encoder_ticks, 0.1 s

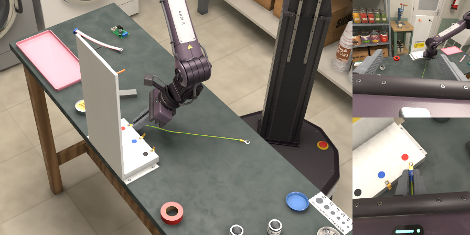R joints 79 48 -121 81 -71 -39 31, 477 -475 33, 12 -65 -75, -98 -19 0, 9. L joints 23 47 1 119 -63 19 -114, 488 107 433, 33 -93 -16, -94 -34 4, 110. Torso joints 810. Camera 1581 -220 1242, -69 -9 -72, -15 99 2
2952,2590,675,2965,1237,1607,2402,9,2305,2582,2064,3402,1333,2263,751,110,810

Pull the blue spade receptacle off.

2962,2593,670,2984,1245,1610,2396,0,2307,2583,2064,3398,1332,2266,751,110,809
